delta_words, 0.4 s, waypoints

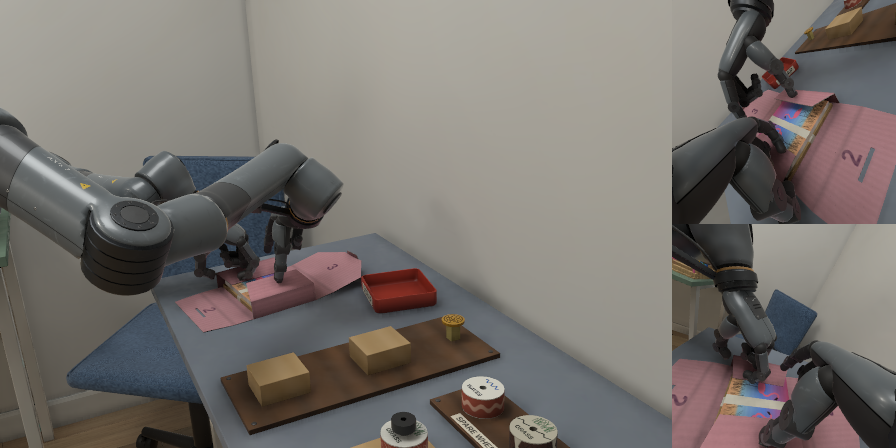R -134 455 1138, -27 96 12, -16 -17 97, 54, tips 17 -2 124, 28 95 125, 6 44 75, -13 41 67. L -233 496 1161, -7 100 -1, -99 -7 -9, 24, tips 17 -18 108, 26 -74 109, 6 -44 75, -13 -40 67. Base. Camera 511, -2 33 95, 100 6 0

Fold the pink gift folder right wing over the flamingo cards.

R left 6 down 15 away 12 tipnear 8 ccw 1t500500499i501501500m500500500r500500500 L left 1 down 7 away 1 tipleft 1 open 3t500500500i501494502m500500501r500501500 B500500500
